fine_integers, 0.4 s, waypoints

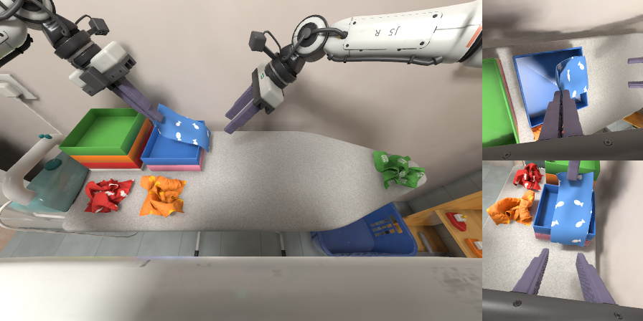R 502 32 1025, 0 64 -77, 100 0 0, 50. L 501 239 1042, 1 -42 -91, 0 -91 42, 3. Base. Head 0 55. Camera 142 0 1342, 57 0 -82, 0 -100 0
50201,3171,102519,-18183,-18182,-6580,5002,50072,23892,104172,27072,7,73,270,0,0,0,8,9588

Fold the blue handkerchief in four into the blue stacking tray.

50241,5233,102814,-18177,-18180,-6596,5002,50084,26656,102907,26533,18,77,0,17,-3,0,-6,9576
